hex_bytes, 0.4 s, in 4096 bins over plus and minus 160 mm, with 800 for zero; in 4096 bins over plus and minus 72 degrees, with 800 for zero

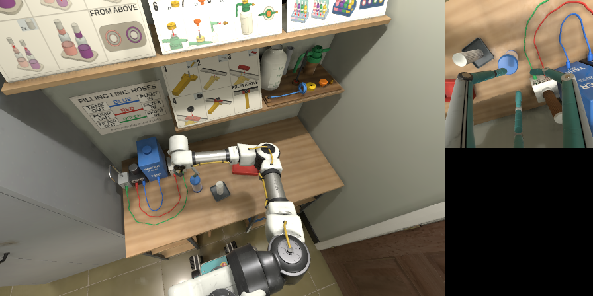R -187 990 473, -1 100 6, -83 -4 56, 62, tips 0 -38 199, 30 18 199, -34 18 199. Camera 2018, 0 84 54, 100 0 0

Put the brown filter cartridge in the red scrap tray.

6E4C3B70A76B7406D9A268007F28078008008007FF80C80D
